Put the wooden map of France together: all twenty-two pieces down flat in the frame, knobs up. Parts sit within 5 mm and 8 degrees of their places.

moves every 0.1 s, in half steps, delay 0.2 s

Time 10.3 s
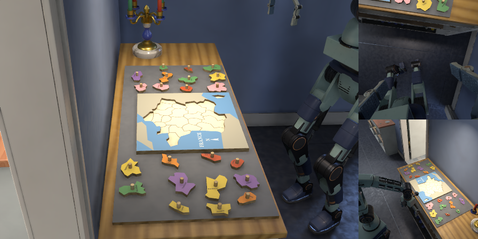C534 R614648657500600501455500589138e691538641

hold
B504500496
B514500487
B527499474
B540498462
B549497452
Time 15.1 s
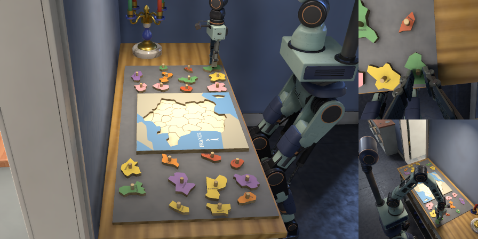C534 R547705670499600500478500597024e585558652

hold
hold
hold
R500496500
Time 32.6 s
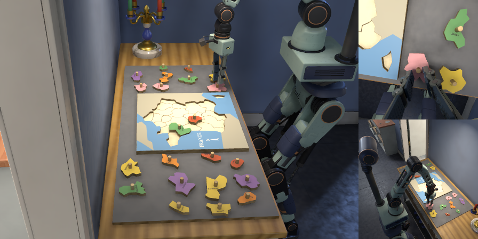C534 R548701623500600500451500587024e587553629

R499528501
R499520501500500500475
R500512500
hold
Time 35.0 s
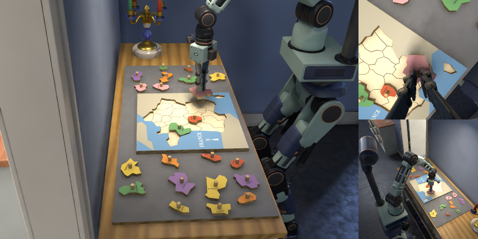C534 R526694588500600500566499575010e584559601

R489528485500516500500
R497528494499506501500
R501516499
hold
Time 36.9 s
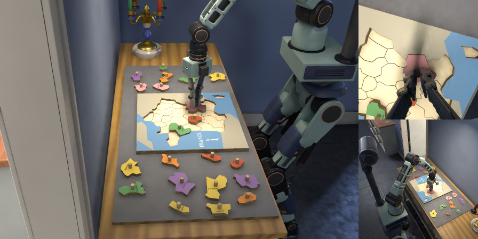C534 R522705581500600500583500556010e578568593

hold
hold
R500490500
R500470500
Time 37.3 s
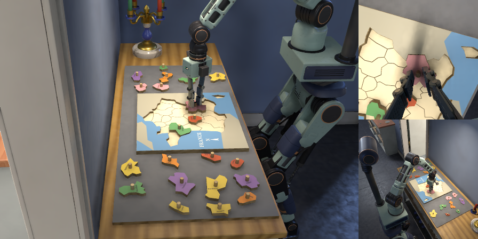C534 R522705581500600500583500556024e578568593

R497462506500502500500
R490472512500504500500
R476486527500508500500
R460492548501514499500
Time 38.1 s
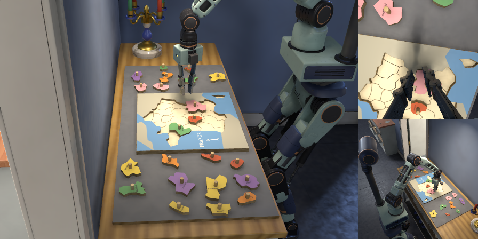C534 R512697594501600500590499544024e577567598

R426500590500526500500
R435500579501524501500
R449504563501520501500
R464510544501514501500
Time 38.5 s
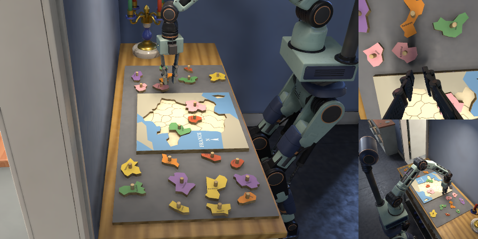C534 R495697614501600500597499525024e566575607

R478516526500508503500
R490518509
R497514503
R500506500500500500500
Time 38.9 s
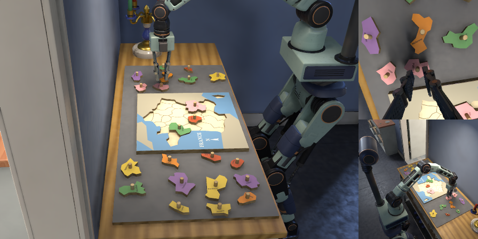C534 R488700623500600500599500516024e561581611

hold
hold
hold
R499514499
R499526499
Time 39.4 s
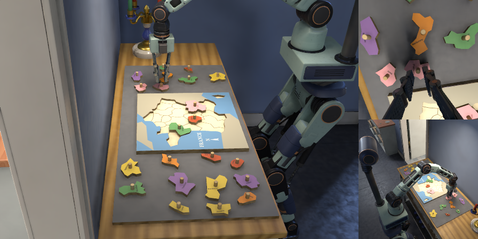C534 R488701623500600500599500516024e560582612

R500528500
R500522500500500500476
R500512500
hold
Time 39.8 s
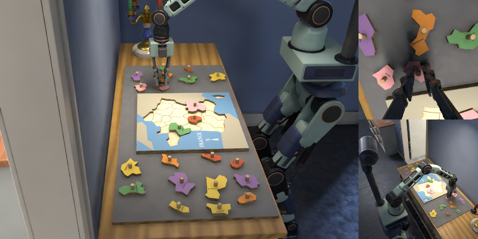C534 R488706623501600500599500516024e558585612

hold
hold
hold
R500496500
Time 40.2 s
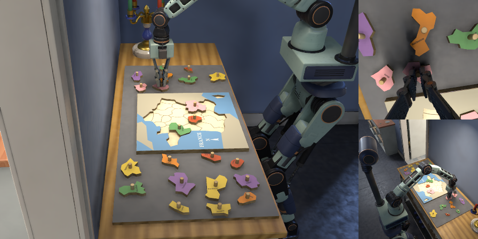C534 R488707623500600500599500516010e558586612

R500476500
R500456500
R503448494500492500500
R506454486500482500500
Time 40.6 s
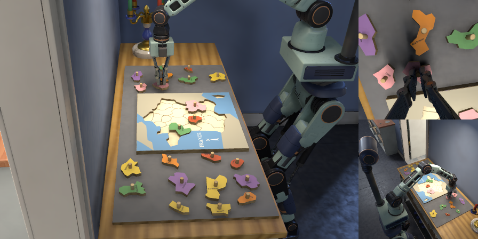C534 R488704623500600500599500516010e559584612

R511464471500466500500
R516478458501448499500
R522490444501430499500
R525496433500418500500
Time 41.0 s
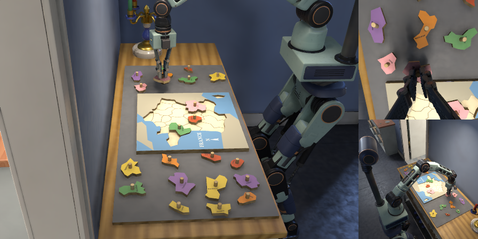C534 R490694618500600500594500535010e563578611

R528500430499414499500
R527500432499414499500
R527502432499412499500
R525500430500412500500
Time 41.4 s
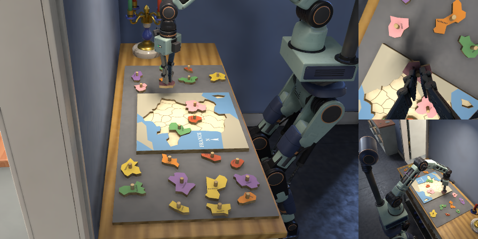C534 R495694604500600500556500583010e566574609

R528500430500414500500
R528500430500414500500
R527500432499414499500
R527500432499414499500
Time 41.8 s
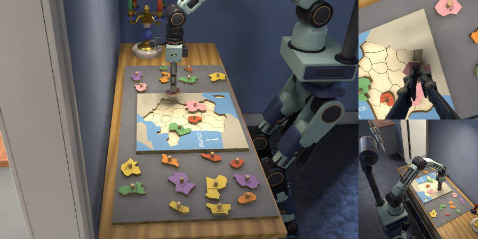C534 R501694589500600500493500600010e569572608

R528500430500412500500
R528502430500414500500
R527502429500412500500
R527500432499412499500
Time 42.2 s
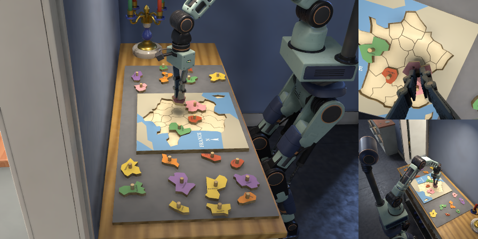C534 R507694574500600500433500574010e569571606

R528500433499414499500
R527500432499414501500
R524500437499422501500
R520502448499436499500
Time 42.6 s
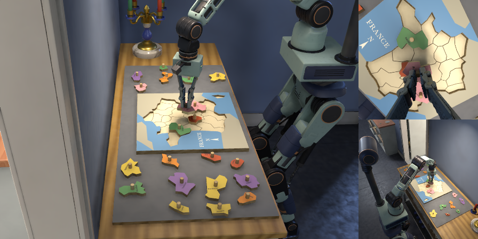C534 R513694558500600500401500517010e569573603

R516510464499454499500
R509520475500468500500
R505526487500482500500
R500526494
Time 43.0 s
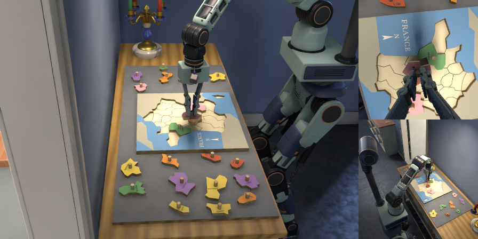C534 R517695548500600500404500473010e567576601

R500516500499498501500
hold
hold
hold
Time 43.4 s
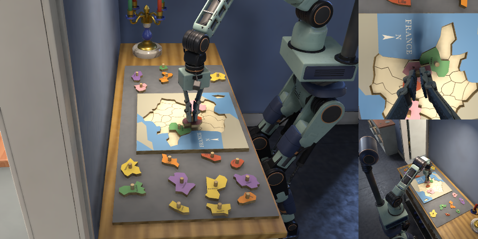C534 R517700547500600499406500467010e566579599

R500506500501502499500
R500512500
R500516500
R500516500
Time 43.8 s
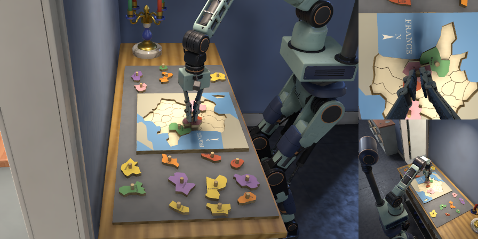C534 R517700547500600500405500468010e566579599

R500516500
R500516500
R500510500
hold
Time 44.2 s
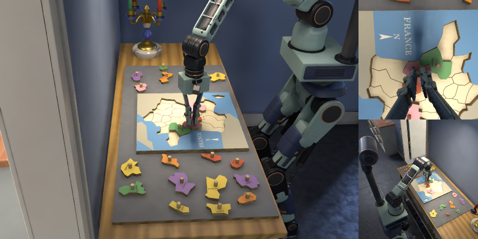C534 R517704547500600500405500468010e565582598

hold
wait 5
R503502500500500500514
hold
R500500500
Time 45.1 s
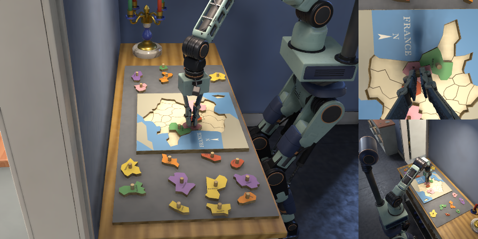C534 R517705547500600500405500468010e564582598

hold
R499488499
R500468500
R497462506500502500500
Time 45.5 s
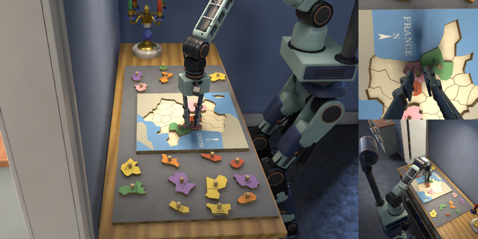C534 R517705547500600500405500468024e564582598

R492474512500506500500
R479486527500516500500
R465492551500530500500
R452494569500542500500
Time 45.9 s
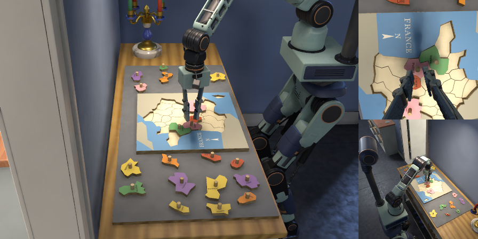C534 R517698548500600500405500470024e566578600

R440498585500550500500
R435500592500554500500
R434500596500556500500
R434500596500558500500
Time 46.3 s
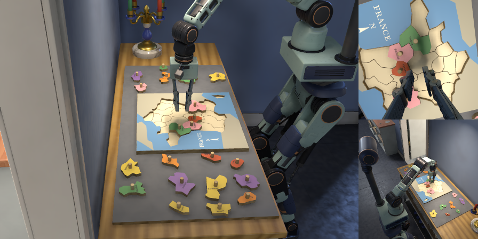C534 R507697563500600500400500499024e564578606

R433500595500558500500
R433500595500556500500
R434500596501556501500
R431500599501558501500
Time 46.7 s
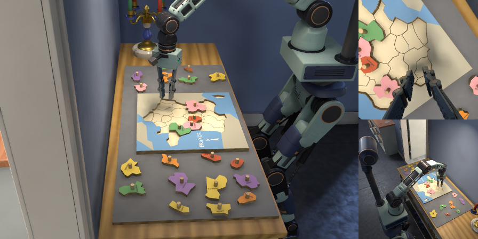C534 R492697584500600500409500542024e560581614

R433500595500556500500
R439500587500552500500
R446500580501546501500
R458504561501536501500
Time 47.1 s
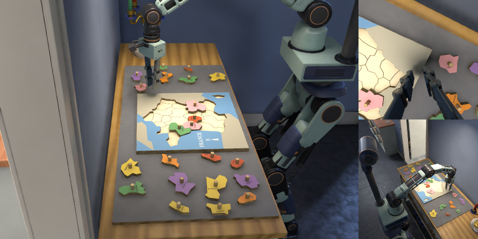C534 R477697605501600499436501576024e555590621

R470512544501526501500
R481518526501516501500
R491518514501508501500
R497514503
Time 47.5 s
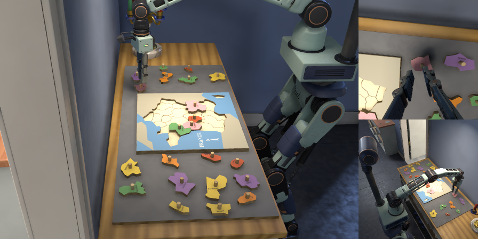C534 R468698619501600500460501592024e550600625

hold
hold
hold
hold
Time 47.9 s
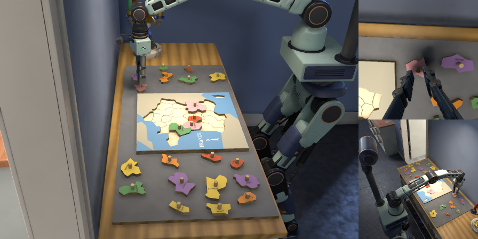C534 R466701621500600500463500593024e549603625

R500514500
R500526500
R500528500
R499520499500500500475
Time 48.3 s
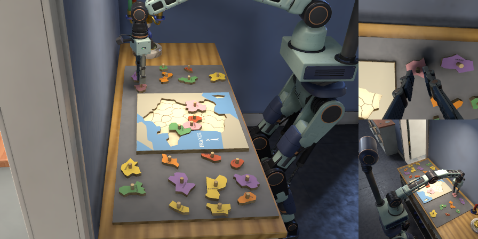C534 R466702621500600500463500593024e549603625

R500512500
hold
hold
hold
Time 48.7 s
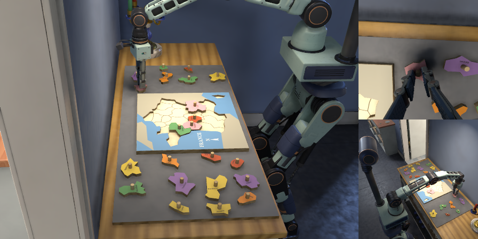C534 R466707621500600500463500593013e548606625

hold
R500496500
R500476500
R500456497
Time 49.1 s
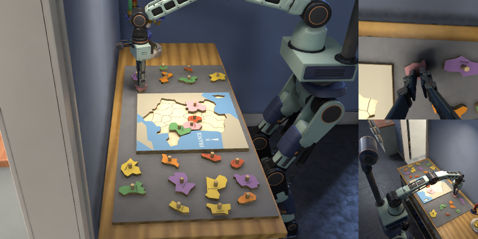C534 R466707621500600500463500593010e548606625

R505448493500504500500
R512454483500510500500
R524466467500520500500
R536476448500530500500
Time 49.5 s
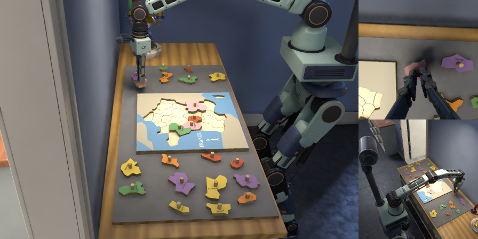C534 R467699620500600500464500593010e550601625

R548488431500540497500
R555496422500546497500
R557500415500550500500
R557498417500548500500
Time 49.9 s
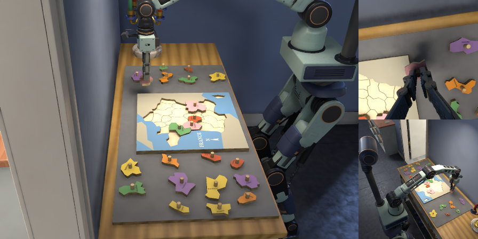C534 R474693610500600500485500599010e555590619

R551500426499544499500
R545502437499538499500
R533510453501528499500
R522520468500518500500
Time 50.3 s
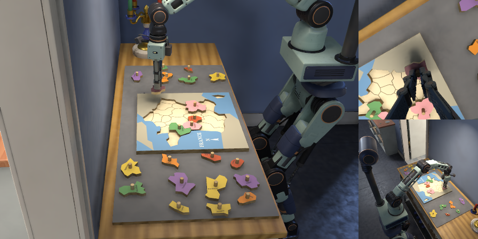C534 R486693592500600500521500598010e562581608

R512528483499510499500
R504528496
R499518499
hold
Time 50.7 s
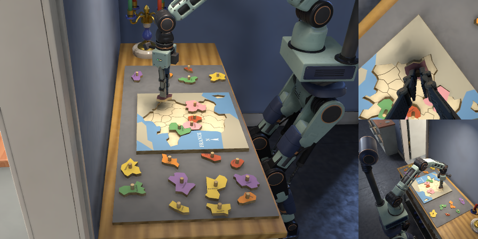C534 R492697584500600500536500593010e563581603

hold
hold
hold
R501506501
R503512500
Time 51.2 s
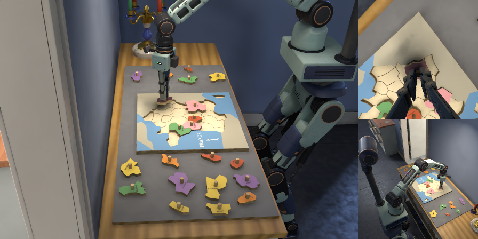C534 R492700584501600500536500593010e563582602

R501516499
R499516499501500501500
R500516500
R501516501
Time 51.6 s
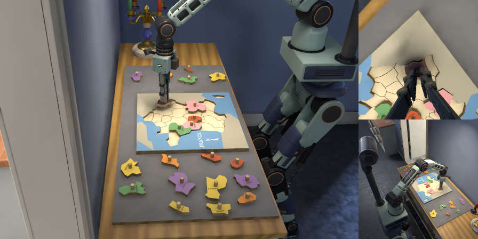C534 R492702584501600500536500593010e562583602

R500510500
hold
R500500500
hold
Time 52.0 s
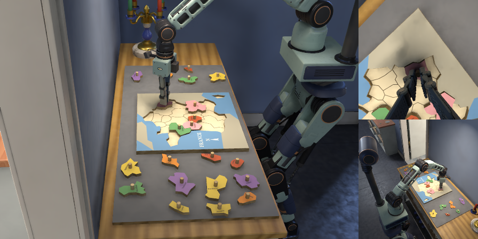C534 R492705584500600500536500593010e561585601

R500500500500500500513
hold
hold
hold
R500496500
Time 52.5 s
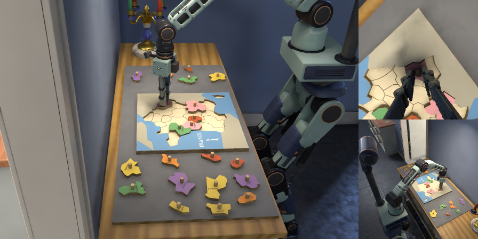C534 R492705584500600500536500593024e561585601

R500480500
R501462501
R505466509500498500500
R508480520500496500500
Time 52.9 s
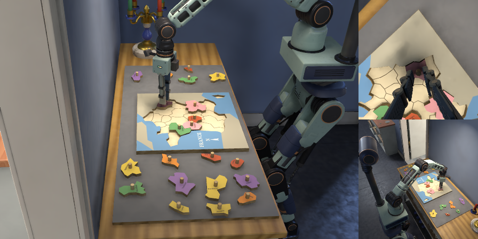C534 R492702584500600500536500593024e562584602

R518490543499492499500
R529492563499488499500
R540496585500486500500
R546498597500482500500
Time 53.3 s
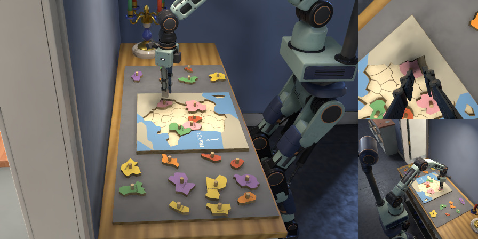C534 R495698591500600500532500595024e564578605

R547498604501480499500
R548500605501482499500
R548500602500482500500
R547500601500482500500
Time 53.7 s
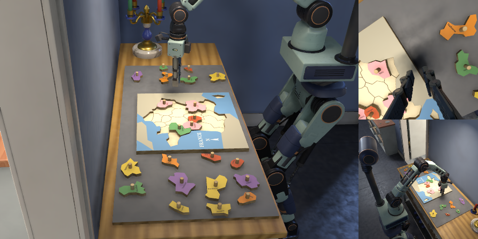C534 R505697612500600500518500598024e569569616

R543500591501484499500
R537500578501486499500
R525506556500490497500
R517512539501492499500
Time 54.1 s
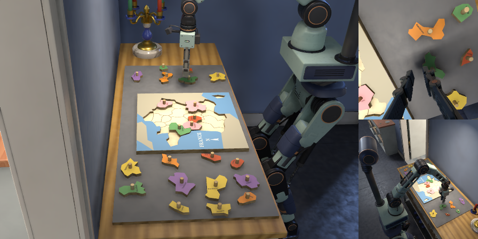C534 R515697633499600500506500600024e574563629

R511520520501496499500
R504518507
hold
hold
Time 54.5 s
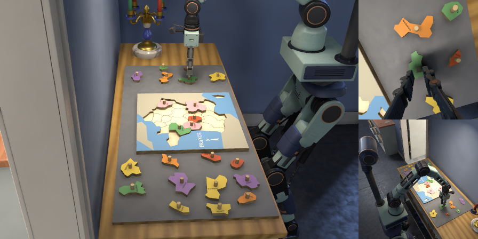C534 R518700640500600500501500600024e574563634

R500500500
hold
R500504500
R500514500
R500526500
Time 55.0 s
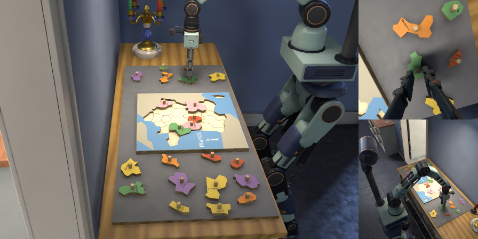C534 R518701640500600500501500600024e574563634

R500526500
R497520500
R500512500
hold
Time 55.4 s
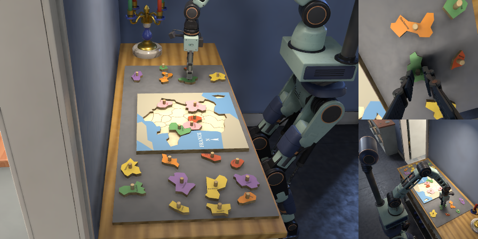C534 R518705640500600500501500600024e571566635

hold
R500498500500500500476
hold
hold
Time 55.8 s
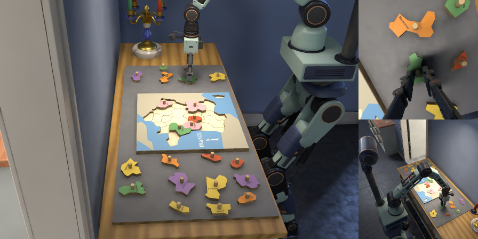C534 R518707640500600500501500600024e570567635

hold
hold
hold
R500496500
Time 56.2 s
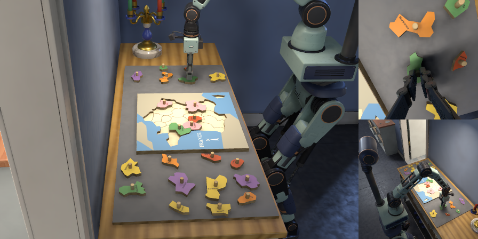C534 R518707640500600500501500600011e570567635

R500478500
R499456499
R496450490
R492454480
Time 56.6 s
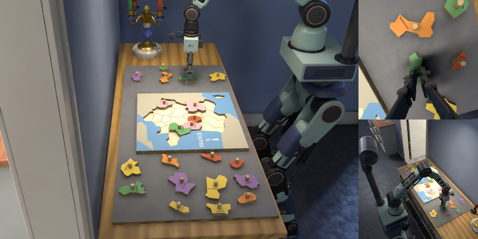C534 R518705640500600500501500600010e571565634

R483466458500498500500
R476476438
R467490417500496500500
R463498404
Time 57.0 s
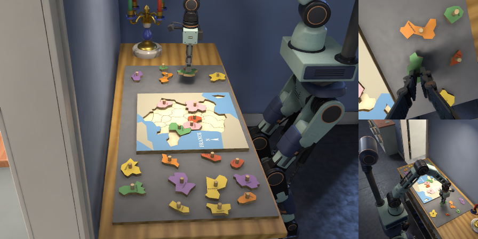C534 R516695635500600500500500600010e576561632

R462502399500496500500
R460500401
R462500399499498501500
R462500399499496501500
